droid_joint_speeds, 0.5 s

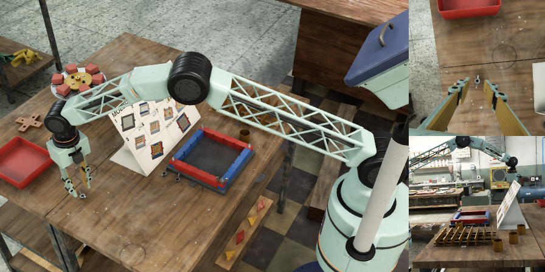R joints -25 62 58 0 60 37, 962 431 67, 0 1 -100, -22 -98 0, 45. Torso joints 166. Base. Camera -54 1171 1403, 39 -62 -68, -85 -53 0

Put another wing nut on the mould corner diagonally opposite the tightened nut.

[-0.01, 0.06, 0.03, -0.02, -0.09, 0.03, 0.74, 0.000, 0.000, 0.000, 0.000]
